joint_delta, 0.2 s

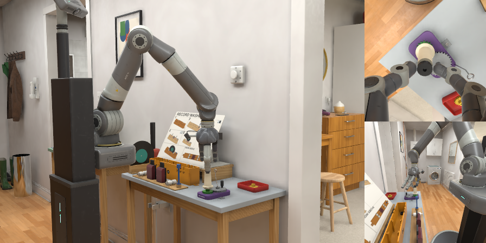R joints 75 24 41 122 -37 49 -76, 403 -278 137, 0 0 -100, 70 72 0, 28, tips 0 -27 176, 30 124 157, 0 24 178, -30 121 161. Torso joints 756. Camera -768 -1559 501, 62 78 -9, 78 -63 -1

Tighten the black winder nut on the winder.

R542515549502463510261499t500500500i500500500m500500500r500503497
